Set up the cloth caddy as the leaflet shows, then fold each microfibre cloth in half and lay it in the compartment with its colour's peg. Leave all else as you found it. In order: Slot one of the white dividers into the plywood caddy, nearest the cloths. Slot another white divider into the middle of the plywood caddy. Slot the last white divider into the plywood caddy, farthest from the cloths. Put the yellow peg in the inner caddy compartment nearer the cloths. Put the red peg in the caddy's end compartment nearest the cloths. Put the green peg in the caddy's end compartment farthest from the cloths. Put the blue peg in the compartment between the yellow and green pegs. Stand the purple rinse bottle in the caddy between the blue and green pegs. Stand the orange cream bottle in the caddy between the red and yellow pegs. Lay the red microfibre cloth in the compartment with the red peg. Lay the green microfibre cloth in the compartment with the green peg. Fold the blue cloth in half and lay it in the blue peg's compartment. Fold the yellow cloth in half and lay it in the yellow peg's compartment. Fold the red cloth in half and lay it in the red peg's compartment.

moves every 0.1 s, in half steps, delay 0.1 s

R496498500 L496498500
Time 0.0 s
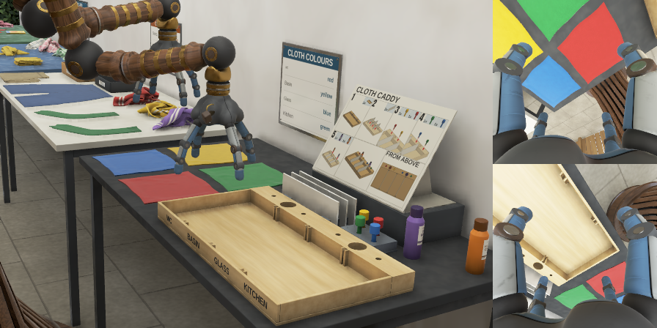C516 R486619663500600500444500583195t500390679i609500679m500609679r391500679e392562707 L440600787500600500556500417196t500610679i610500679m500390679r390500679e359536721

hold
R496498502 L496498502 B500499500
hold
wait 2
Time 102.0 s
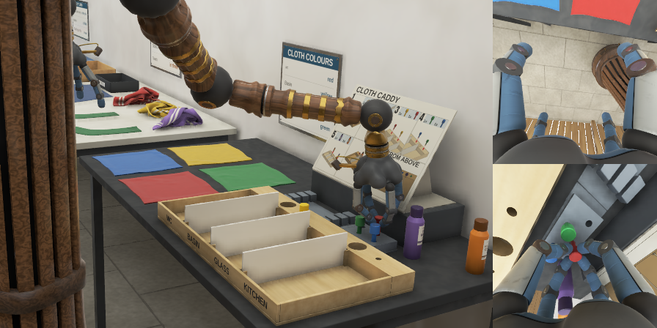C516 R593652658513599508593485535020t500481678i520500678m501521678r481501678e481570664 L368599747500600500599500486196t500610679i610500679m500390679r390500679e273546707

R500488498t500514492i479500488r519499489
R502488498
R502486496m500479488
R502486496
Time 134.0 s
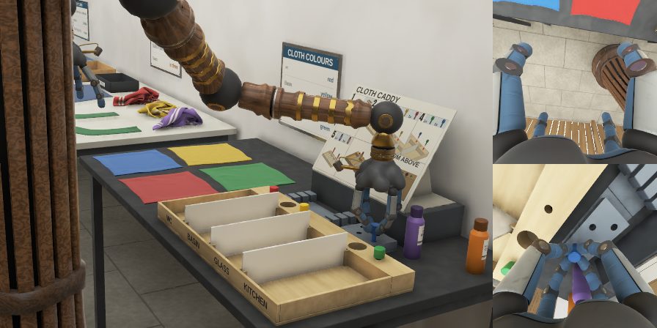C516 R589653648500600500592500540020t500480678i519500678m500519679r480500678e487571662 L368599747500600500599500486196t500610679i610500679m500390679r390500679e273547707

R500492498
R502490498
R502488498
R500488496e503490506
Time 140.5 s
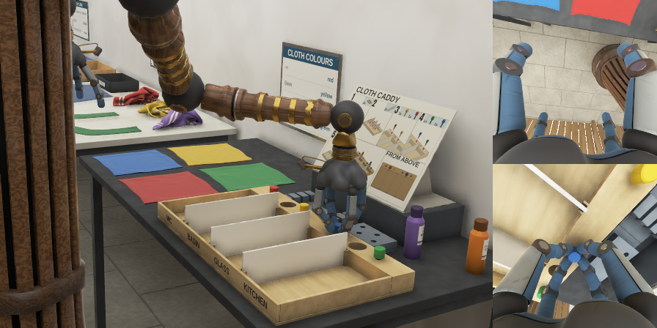C516 R565653645500600500595500532020t500480678i519500678m500519679r480500678e464573665 L368599747500600500599500486196t500610679i610500679m500390679r390500679e273546707

hold
hold
hold
R500500496
R500502496
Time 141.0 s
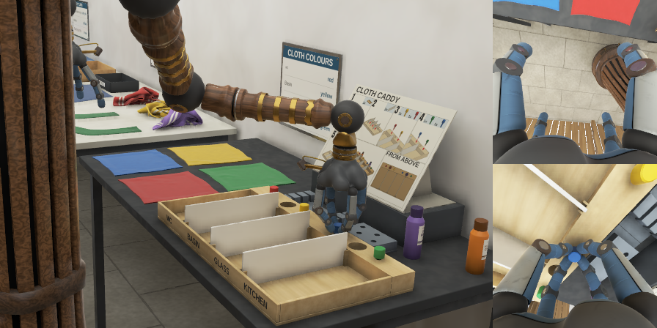C516 R565653645500600500595500532020t500480678i519500678m500519679r480500678e464573665 L368599747500600500599500486196t500610679i610500679m500390679r390500679e273547707

hold
R500504498
R502506498
hold
R500508496
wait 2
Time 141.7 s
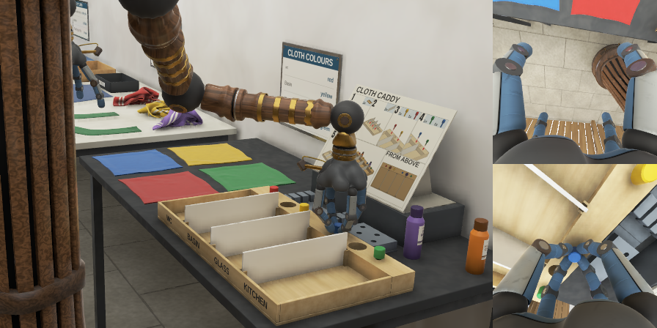C516 R565653645500600500595500532020t500480678i519500678m500519679r480500678e464573665 L368599747500600500599500486196t500610679i610500679m500390679r390500679e273546707

Rt500511494i484500491m500484491r515499492
R502506498t500504498i494500497m500494497r505500497
R502504498t500499500i501500500m500501500r499500500
Rt500499500i501500500m500501500r499500500
R500502496t500498500i502500500m500502500r499500500
Rt500498500i502500500m500502500r498500500
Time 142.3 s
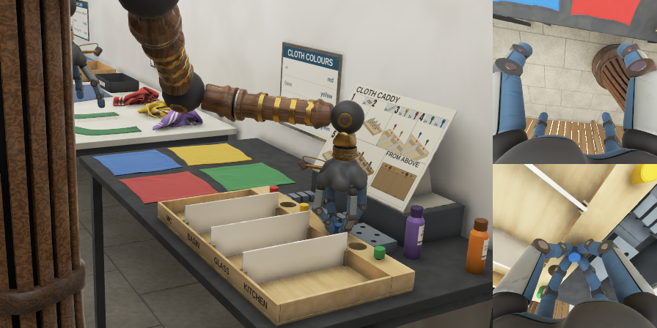C516 R565653645500600500595500532022t500479678i520500679m500521679r478500678e464573665 L368599747500600500599500486196t500610679i610500679m500390679r390500679e273547707

Rt500494500i507500500m500507500r494500500
Rt500491500i510500500m500510500r490500500
R500498498r492500500
Rm500505500
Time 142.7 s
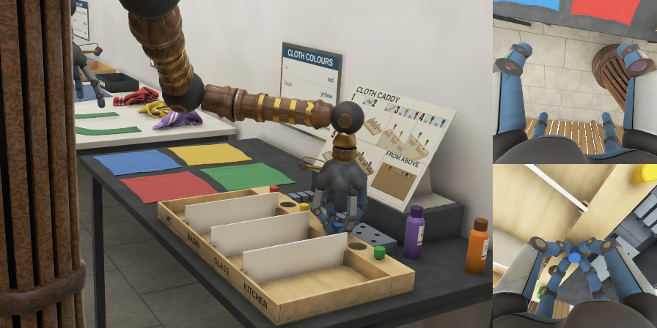C516 R565653645500600500595500532034t500473678i526500679m500527679r473500678e464574665 L368599747500600500599500486196t500610679i610500679m500390679r390500679e273546707

Rr498500501
R502492498
R502480498t500500501
R500462498
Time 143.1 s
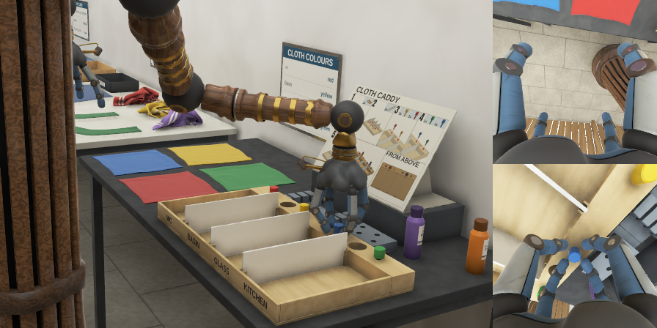C516 R565652645500600500595500532043t500469678i532500679m500531679r468500679e464573665 L368599747500600500599500486196t500610679i610500679m500390679r390500679e273546707

R500448498
R502434498e506472520
R504428496
R518434496500494502500
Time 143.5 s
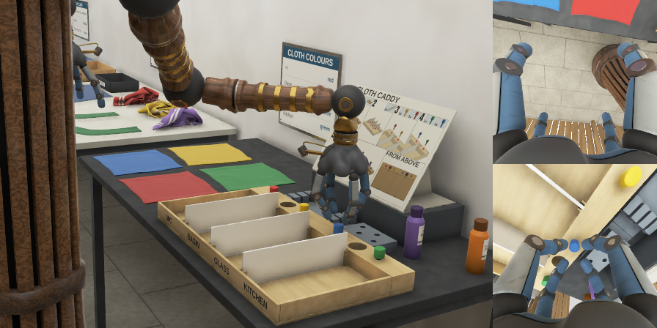C516 R565641645500600500595500532043t500469679i532500679m500531679r468500679e464569668 L368599747500600500599500486196t500610679i610500679m500390679r390500679e273547707

R536448495500486502500
R558468494500478502500
R572484493500472500500e569492491
R578490492500470500500
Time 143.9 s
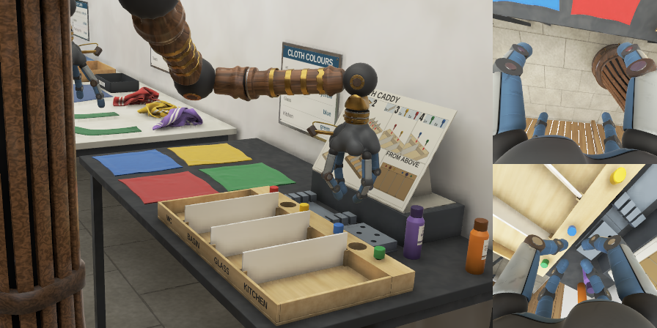C516 R570630645500600500592500539043t500469679i532500679m500531679r468500679e473566669 L368599747500600500599500486196t500610679i610500679m500390679r390500679e273547707

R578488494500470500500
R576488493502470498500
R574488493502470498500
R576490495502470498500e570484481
